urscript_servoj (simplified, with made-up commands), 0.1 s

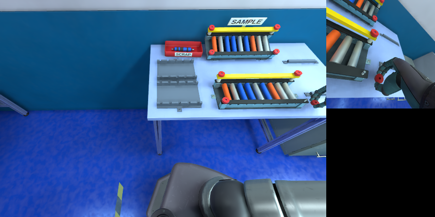R joints 69 54 54 70 -25 41 -27, 598 -351 28, 0 0 -100, 100 1 0, 23, tips 15 28 124, 24 66 126, 6 67 125, -10 40 59, -21 40 53. Torso joints 507. Base. Camera 7 175 573, 50 18 -85, 34 -94 0
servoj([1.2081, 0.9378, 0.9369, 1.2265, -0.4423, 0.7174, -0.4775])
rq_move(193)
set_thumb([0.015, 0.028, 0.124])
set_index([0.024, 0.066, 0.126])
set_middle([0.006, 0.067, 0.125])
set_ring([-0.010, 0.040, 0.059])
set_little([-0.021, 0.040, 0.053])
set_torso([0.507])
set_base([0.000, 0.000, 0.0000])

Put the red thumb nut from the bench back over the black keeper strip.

servoj([1.2120, 0.8841, 0.9580, 1.2013, -0.4145, 0.7852, -0.4704])
rq_move(232)
set_thumb([0.015, 0.035, 0.123])
set_index([0.024, 0.062, 0.125])
set_middle([0.006, 0.063, 0.124])
set_ring([-0.010, 0.041, 0.058])
set_base([0.000, 0.000, -0.0001])
